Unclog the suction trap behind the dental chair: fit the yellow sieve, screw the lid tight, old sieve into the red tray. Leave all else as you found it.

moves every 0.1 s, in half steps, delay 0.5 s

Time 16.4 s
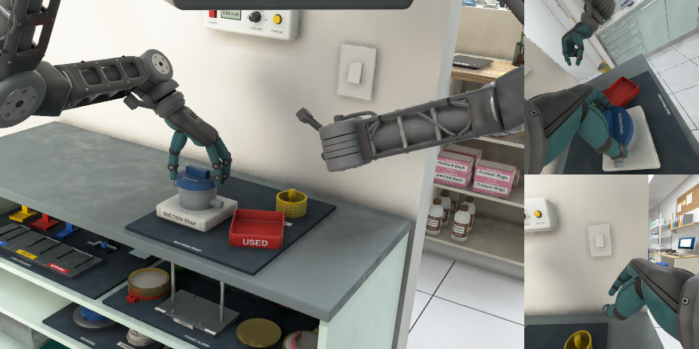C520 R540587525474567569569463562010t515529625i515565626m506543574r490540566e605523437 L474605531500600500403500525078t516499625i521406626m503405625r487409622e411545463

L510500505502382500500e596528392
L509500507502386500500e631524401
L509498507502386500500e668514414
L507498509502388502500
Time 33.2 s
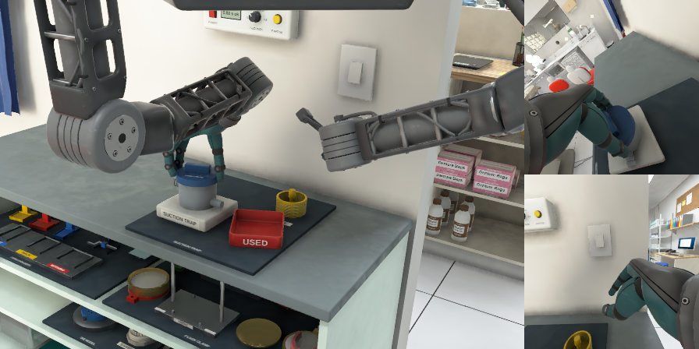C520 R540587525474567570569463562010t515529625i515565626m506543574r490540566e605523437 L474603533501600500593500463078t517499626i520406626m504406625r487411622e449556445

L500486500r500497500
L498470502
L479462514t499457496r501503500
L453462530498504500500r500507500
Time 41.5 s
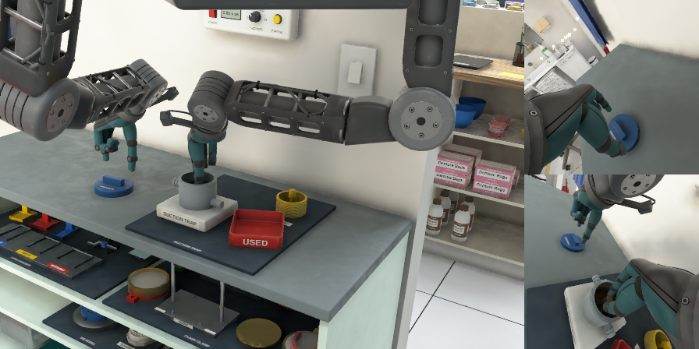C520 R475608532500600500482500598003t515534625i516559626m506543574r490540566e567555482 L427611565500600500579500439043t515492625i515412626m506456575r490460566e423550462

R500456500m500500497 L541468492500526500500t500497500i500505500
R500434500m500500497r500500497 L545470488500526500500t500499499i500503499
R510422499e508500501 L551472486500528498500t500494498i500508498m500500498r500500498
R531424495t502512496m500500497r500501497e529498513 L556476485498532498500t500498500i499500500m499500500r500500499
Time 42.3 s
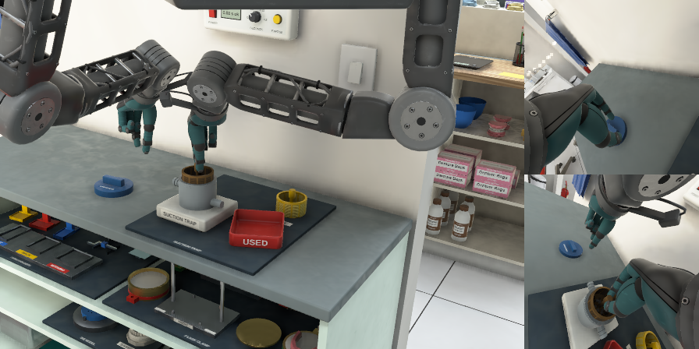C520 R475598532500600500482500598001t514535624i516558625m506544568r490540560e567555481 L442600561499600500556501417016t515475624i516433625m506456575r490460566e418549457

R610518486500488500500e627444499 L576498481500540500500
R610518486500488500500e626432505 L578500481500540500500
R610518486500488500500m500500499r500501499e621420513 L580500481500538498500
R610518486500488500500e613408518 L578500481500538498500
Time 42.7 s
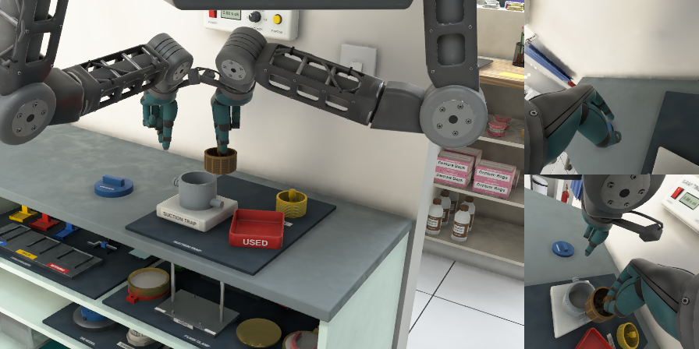C520 R486589530499600500480500598001t515535624i516559626m506544565r490541558e579554482 L453596558499600500537500407014t515474624i515433626m506456574r490460566e416549456

R610520484500488500500e604396525 L578500479500540500500
R610520484500488500500e591388534 L580500479498540500500
R606524485500488498500e575390541 L580500481498538500500
R599530489500488498500 L578500481500538498500
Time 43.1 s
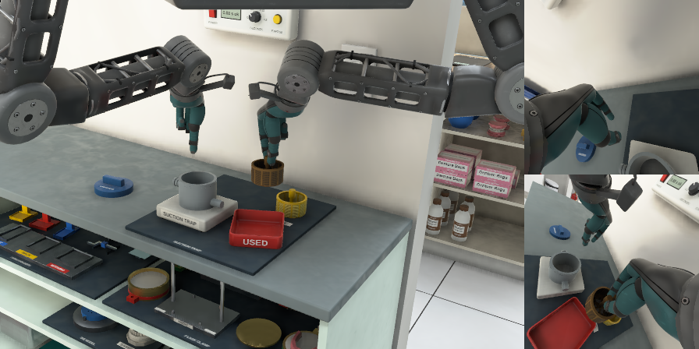C520 R512593527500600500470500596002t515535624i516559626m506545564r490542557e606542482 L472596553500600500506500400014t515474625i515433625m506456574r490460566e416549456

R579540489500492500500 L578500479500540498500
R555552493500496500500 L576506479500540500500
R531552495 L576514479500534500500
R514544497 L578526479500526498500
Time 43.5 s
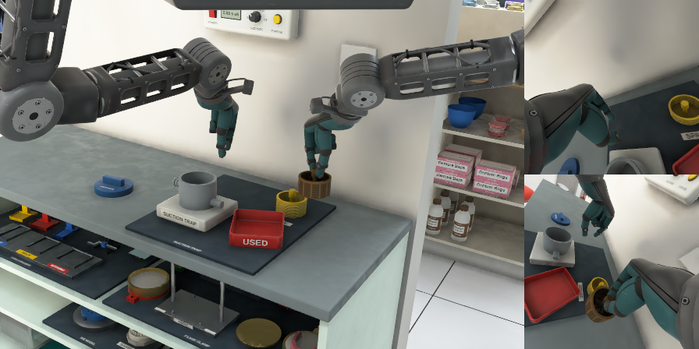C520 R532597524500600500463500593002t515535624i516559626m506545563r490543556e628521487 L487596549500600500481500402014t515474625i515433625m506456574r490460566e418549460

R506528499 L574536480498516498500
L564542484
R500502502 L547538488e538506503
L533530491e526504502
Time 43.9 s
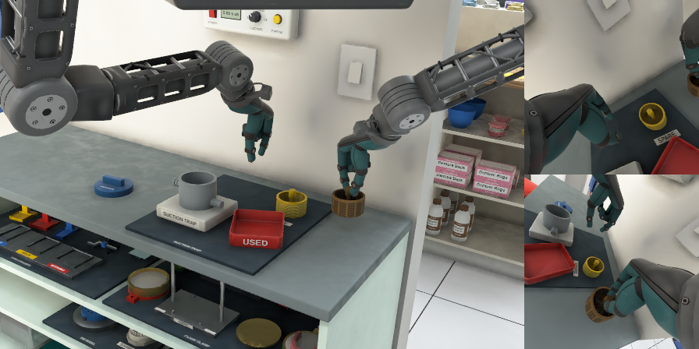C520 R550606522500600501457499590002t515535624i516559626m506545563r490543556e636506493 L505597545500600501451500413014t515474625i515433625m506456574r490460566e422549465

L518520496
hold
hold
hold
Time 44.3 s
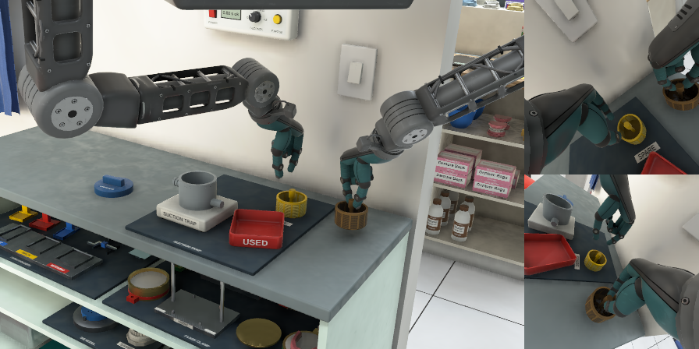C520 R551611521500600501457500590002t515535624i516559626m506545563r490543556e635509490 L520604541500600500443500418014t515474625i515433625m506456574r490460566e430550468

hold
L498508504
L493518505
L493522505
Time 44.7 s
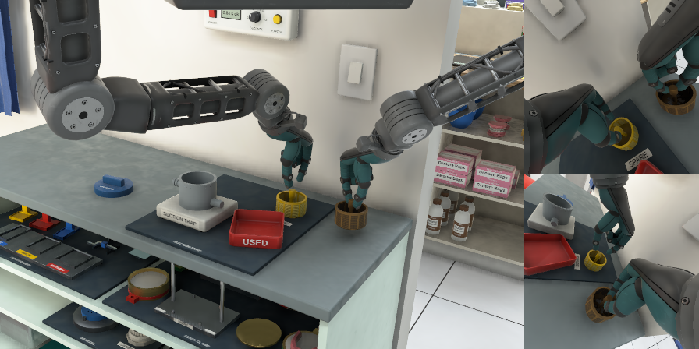C520 R551611521500600501457500590002t515535624i516559626m506545563r490543556e635509490 L523608540500600500443500418014t515474625i515433625m506456574r490460566e435551468

L498522504
L500520502
L500516500
L500510500
Rt503511497
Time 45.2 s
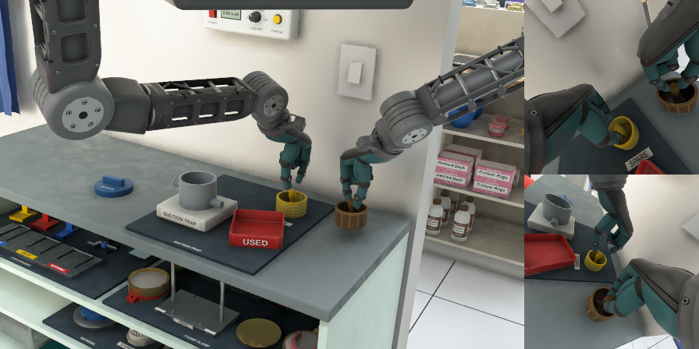C520 R551611521500600501457500590002t515535624i516559626m506545563r490543556e635509490 L523610541500600500443500418014t515474625i515433625m506456574r490460566e434551468

hold
hold
Lt500494500i500505500
hold
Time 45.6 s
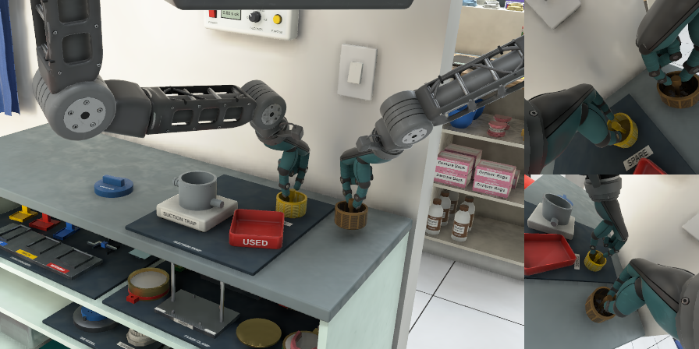C520 R551611521500600501457500590002t515535624i516559626m506545563r490543556e635509490 L522614541500600500443500418014t515474625i515433625m506456574r490460566e435551468

Li500505500
Lt500495500i501505500
Lt500495500i501505500
Lt500495500i501505500
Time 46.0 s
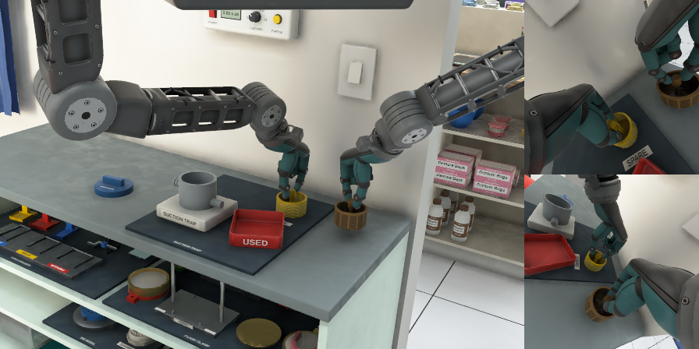C520 R551611521500600501457500590002t516535624i516558625m506545563r490543556e635509490 L522614541500600500443500418014t515474625i515433625m506456574r490460566e435551468

Lt500498499i500502499
Lt501494498i501506498m500500499r500500499
Lt501490496i501510496m500500497r500500497
Lt501488496i502512496
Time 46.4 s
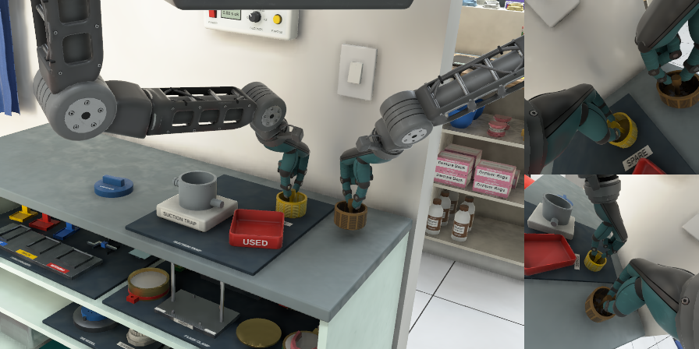C520 R551611521500600501457500590002t516535624i516558625m506545563r490543556e635509490 L522614541500600500443500418005t515468625i515438626m506456574r490460566e435551468

L500498500m500500497r500500497
L500488500m500500497r500500497
L500474500m500500497
L500456500m500500497r500500497
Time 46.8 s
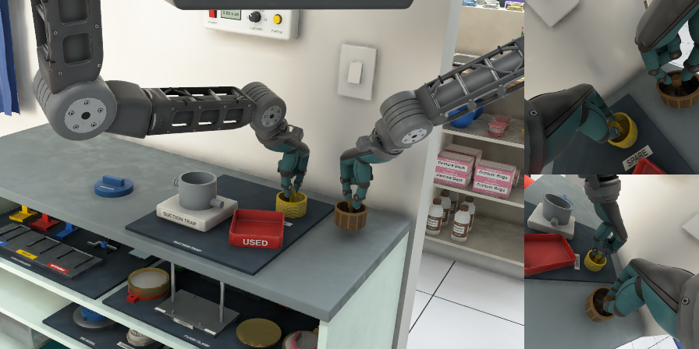C520 R551611521500600501457500590002t516535624i516558625m506545563r490543556e635509490 L522614541500600500443500418002t515466624i516441626m506456574r490460566e435551468

Rt501512496 L498442500
L488428499m500500497r500499497
L472420496500500502500
L447426489e444490497
